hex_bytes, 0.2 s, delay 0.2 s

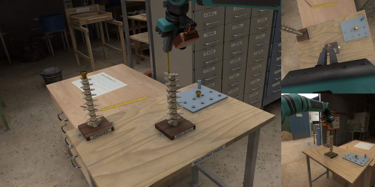R 76 249 892, -21 90 37, 87 0 49, 10. Camera 605, -4 43 90, 99 10 0

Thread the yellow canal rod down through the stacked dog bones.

7827FF911800800800FFF
